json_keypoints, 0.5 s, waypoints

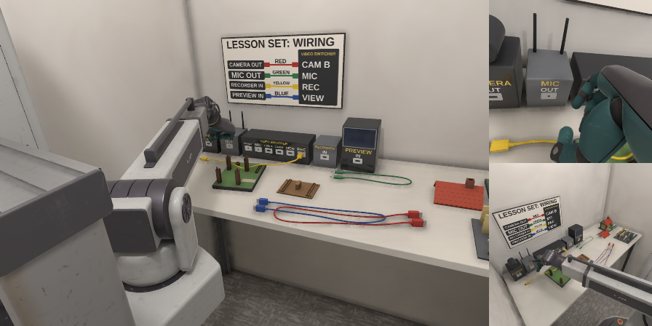R 694 330 110, 15 40 -90, 94 -35 0, 12, tips 18 26 104, 18 70 106, 7 36 87, -8 31 78, -18 32 70. Base. Camera -276 -492 596, 73 54 -43, 56 -82 -8
{"arm": {"points": [676.4, 281.8, 218.9, 678.8, 335.5, 110.4, 708.8, 324.5, 110.3], "thumb": [17.5, 25.9, 104.3], "index": [17.7, 69.9, 105.6], "middle": [6.7, 35.9, 86.6], "ring": [-8.3, 31.3, 77.8], "little": [-18.0, 32.0, 69.8]}, "base": [0.0, 0.0, 0.000]}

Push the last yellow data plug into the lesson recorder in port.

{"arm": {"points": [674.4, 389.9, 199.9, 655.0, 441.2, 91.9, 686.6, 442.8, 91.7], "thumb": [17.5, 26.0, 104.3], "middle": [6.3, 35.9, 86.2], "ring": [-8.3, 31.0, 77.2], "little": [-17.8, 32.2, 70.4]}}
